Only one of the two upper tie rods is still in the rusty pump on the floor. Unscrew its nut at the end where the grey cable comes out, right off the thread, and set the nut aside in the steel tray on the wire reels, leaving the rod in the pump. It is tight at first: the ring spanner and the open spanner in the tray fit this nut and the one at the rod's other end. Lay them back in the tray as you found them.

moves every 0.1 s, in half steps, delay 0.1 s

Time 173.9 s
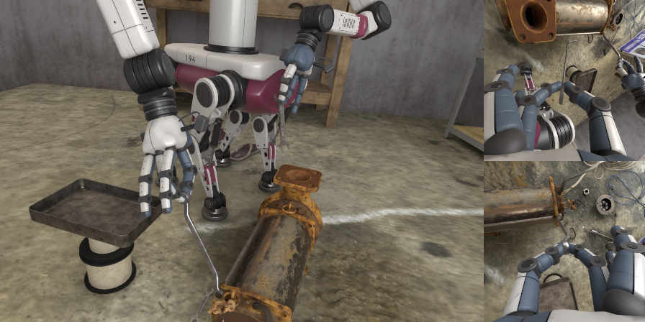C525 R478576374530589467457481412000t500495643i523578645m500505646r477578645e436449397 L530547458468587463466453419000t500506643i523422645m500490646r477423645e607493534

R582474470511500527500
R590482466511500529500
R602490461512500533500
R606498459512500535500e656500463
R596506462511500531500e645512483
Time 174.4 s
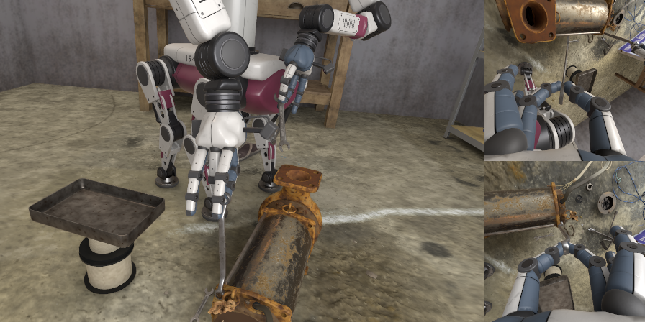C525 R499571366505597476463480409000t500495643i523578645m500505646r477578645e460444384 L530547458468587463466453419000t500506643i523422645m500490646r477423645e607493534

R571512475507500522500
R537518490503500512500
R500518502498500500500
R461506512495500486500
R429500525491500476500
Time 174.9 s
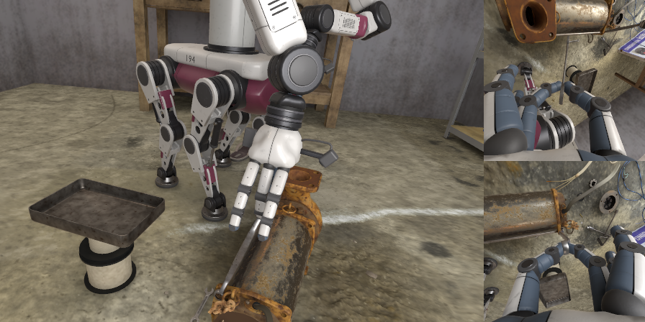C525 R513574361489598482466479408000t500495643i523578645m500505646r477578645e483447383 L530547458467587463466453419000t500506643i523422645m500490646r477423645e607493534

R404506534490500467500
R394514539488500463500
R396524537488502465500
R404532532489502469500
R417540526491500472500
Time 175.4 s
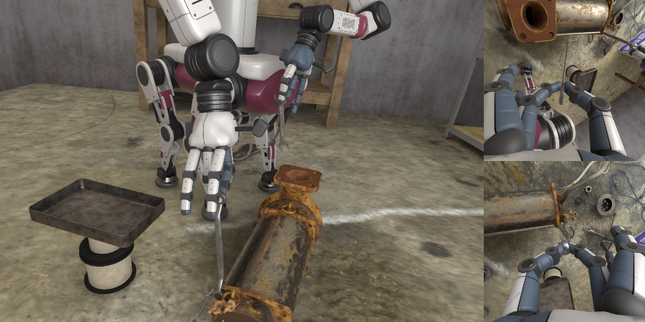C525 R490573370518594470460479411000t500495642i523578645m500505646r477578645e444446391 L530547458467587463466453419000t500506643i523422645m500490646r477423645e607493534

R427544523493500474500
R435546521493500476500
R441552519493500478500
R443558519493500478500
R447562520491500476500
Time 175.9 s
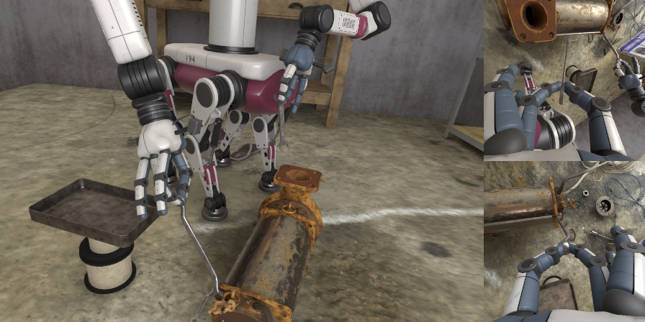C525 R473580376536586463456481412000t500495642i523578645m500505646r477578645e433453401 L530547458467587463466453419000t500506643i523422645m500490646r477423645e607493534

R453564518491500476500
R459566516493500476500
R475552513497500482500
R494530508
hold
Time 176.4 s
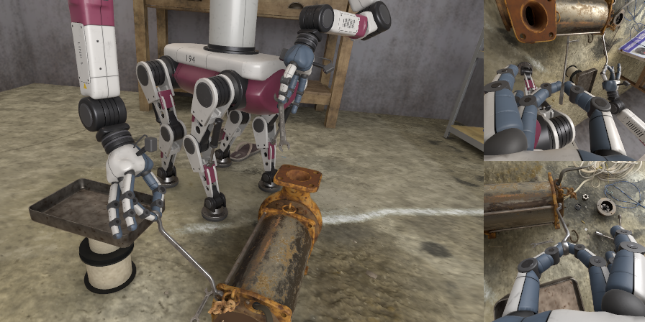C525 R460593380553573458453484413000t500495643i523578645m500505645r477578645e435471412 L530547458467587463466453419000t500506643i523422645m500490646r477423645e607493534

hold
hold
R502506502502500500500
R502500502502500502500
R516480497505500512500
R535456488509500520500
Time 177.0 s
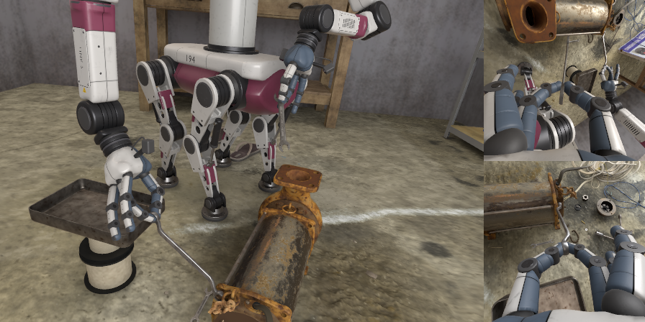C525 R460593381554572457452484414000t500495643i523578645m500505646r477578645e436472413 L530547458467587463466453419000t500506643i523422645m500490646r477423645e607493534

R551446480511500525500
R559444479511498527500
R565446477511498525500
R569456477511498523500e526450455
R571462477511500523500e544460450
